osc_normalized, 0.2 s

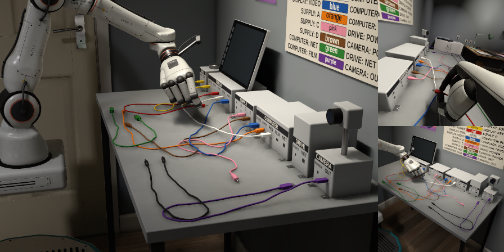R 619 -102 851, 36 -27 -89, -27 -95 18, 0, tips 25 53 154, 26 80 156, 9 64 89, -14 61 79, -32 60 72. Base. Camera 182 -1694 1327, 23 92 -31, 97 -25 -1

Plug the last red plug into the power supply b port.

[0.092, -0.089, -0.025, -0.050, 0.011, 0.192, 0.99, 0.000, 0.000, 0.000, 0.000, 0.000, 0.000, 0.000, 0.000, 0.000, 0.000, 0.000, 0.000, 0.000, 0.000, 0.000, 0.000, 0.000, 0.000]
